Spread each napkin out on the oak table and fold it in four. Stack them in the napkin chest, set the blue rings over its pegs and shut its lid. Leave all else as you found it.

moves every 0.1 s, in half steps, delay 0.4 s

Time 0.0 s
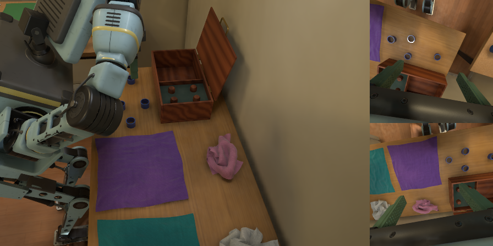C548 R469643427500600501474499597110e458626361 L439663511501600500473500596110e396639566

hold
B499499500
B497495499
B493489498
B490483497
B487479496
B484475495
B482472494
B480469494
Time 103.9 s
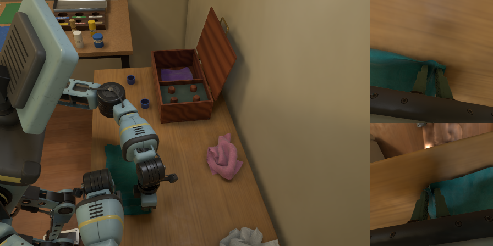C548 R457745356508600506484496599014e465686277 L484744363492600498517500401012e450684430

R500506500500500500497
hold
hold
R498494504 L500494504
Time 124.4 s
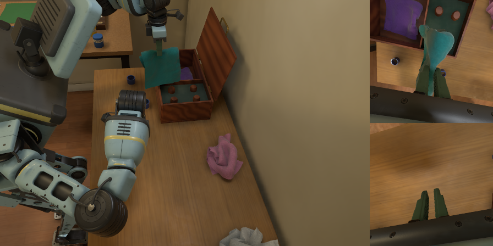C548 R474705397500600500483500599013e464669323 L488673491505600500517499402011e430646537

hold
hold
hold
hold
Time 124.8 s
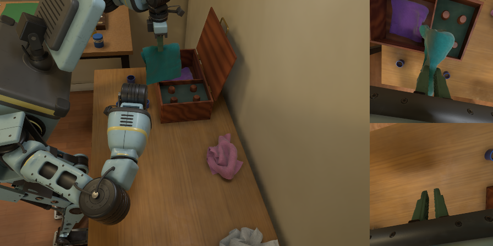C548 R475706402500600500483500599013e464669328 L488673496505600500517499402011e431646542

hold
hold
hold
hold
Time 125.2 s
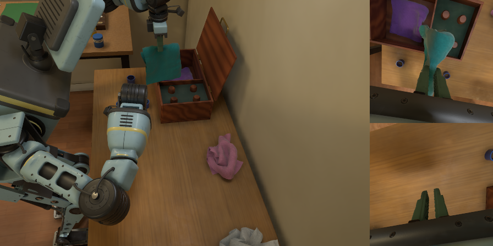C548 R475706402500600500483500599013e464669328 L488673496505600500517500402011e430646542

hold
hold
hold
hold
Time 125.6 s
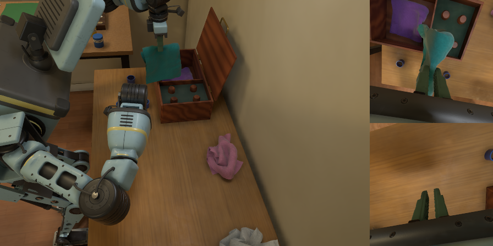C548 R474706402500600500483500599013e464669328 L488673496505600500517500402011e430646542

hold
hold
hold
hold
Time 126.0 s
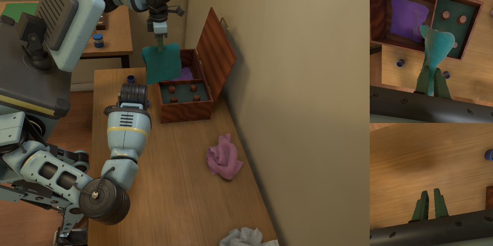C548 R475706402500600500483500599013e464669328 L488673496505600500517500402011e430646542

hold
hold
hold
hold
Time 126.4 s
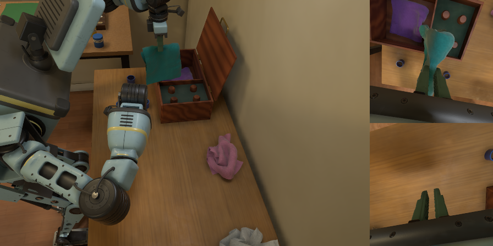C548 R475706402500600500483500599013e464669328 L488673496505600500517500402011e430646542

hold
L507498514
L517496529
L524496541
L528498549
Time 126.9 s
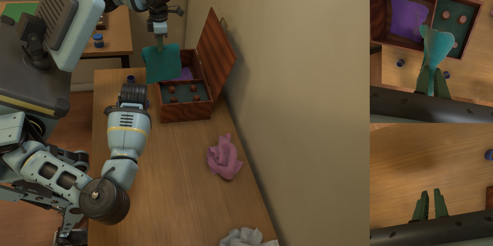C548 R475706402500600500483500599013e464669328 L488673496505600500517500402011e430646542

L527498555
L527498557
L527498557
L525500557e498498500
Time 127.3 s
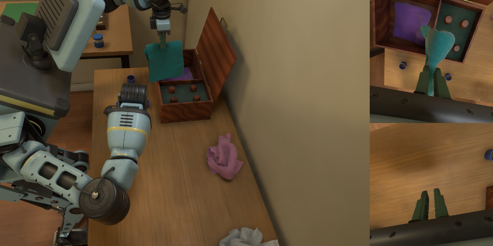C548 R475706402500600500483500599013e464669328 L493672504505600500517499402011e431647542

L523500559
L521498559502500498500
L519504557
L519512557
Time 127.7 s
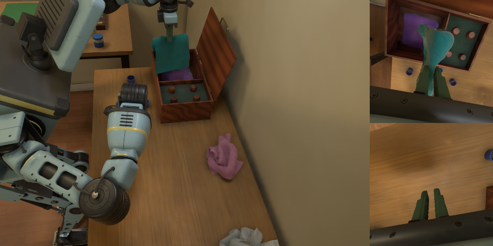C548 R474706402500600500483500599013e464669328 L498672516505600500517499402011e431648543

L516518555
L512518549
L508514538
L507512528
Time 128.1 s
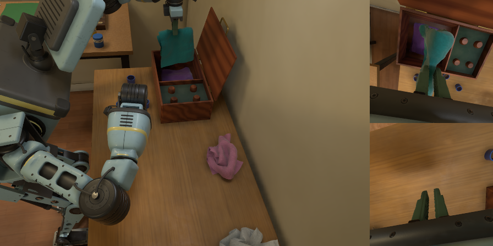C548 R474705402500600500483500599013e464669328 L503673529505600501517500402011e431649543

L503508514
L502502504
hold
hold
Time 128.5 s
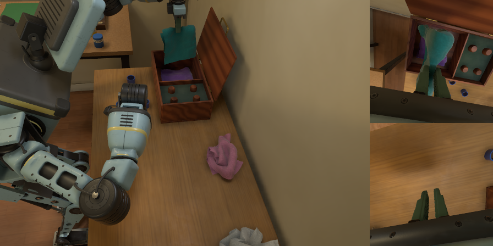C548 R474705402500600500483500599013e464669328 L505676539505600501517500402011e432651544

hold
hold
hold
hold
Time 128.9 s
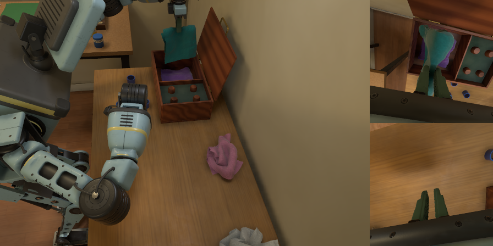C548 R474706402500600500483500599013e464669328 L506677540505600501517500402011e432651543

hold
hold
hold
hold
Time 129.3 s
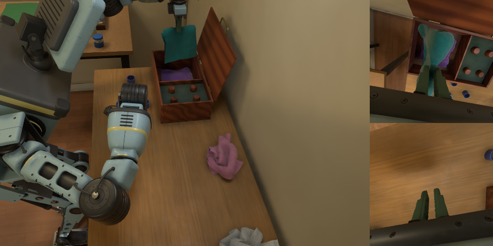C548 R474706402500600500483500599013e464669328 L506677540505600501517500402011e432651543

hold
hold
hold
hold
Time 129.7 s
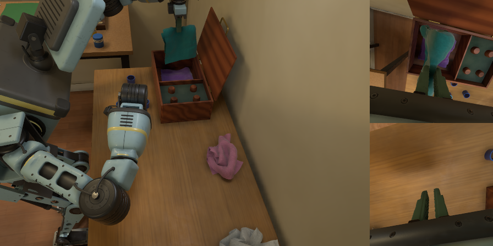C548 R474706402500600500483500599013e464669328 L506677540505600501517500402011e432651543

hold
hold
L498510502
L498522504e491506514
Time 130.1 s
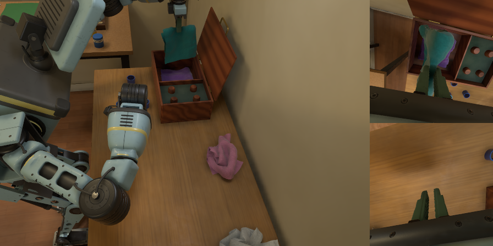C548 R474706402500600500483500599013e464669328 L506677540505600501517500402011e432651543

L498532508
L498536508
L498542508
L498544510
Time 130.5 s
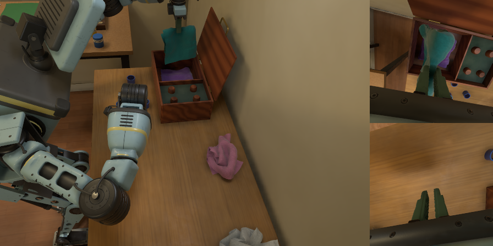C548 R475705402500600500483500599013e464669328 L505679540505600501517500402011e431652545

L498544510
L498544510
L497544512
L497544512e493514514
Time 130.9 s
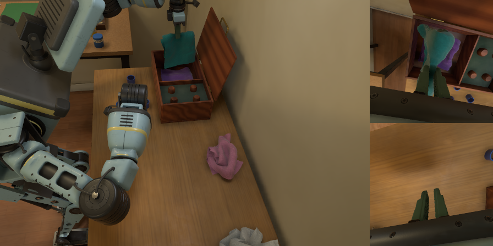C548 R475706402500600500483500599013e464669328 L505688542505600501517500402011e429657549

L498544508
L500544502
L502544494
L503542486
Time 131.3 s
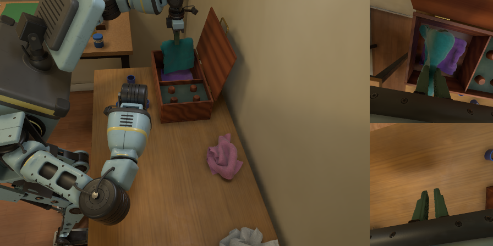C548 R475706402500600500483500599013e464669328 L505698545505600501517500402011e427661553

L503540482
L503538480498500502500
L503538476498500504500
L503536474500500504500
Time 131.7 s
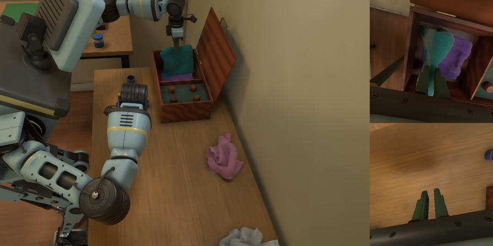C548 R475706402500600500483500599013e464669328 L505708543505600501517500402011e427666554

L505534470500500504500
L505532468500500504500e513506487
L505532468500500504500
L505530468
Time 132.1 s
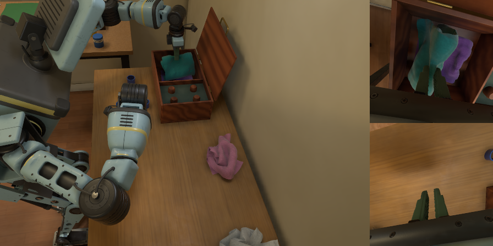C548 R475706402500600500483500599013e464669328 L505716538503600501517500402011e429670553

L505534468498500502500
L505532468
L505530468
L505530468
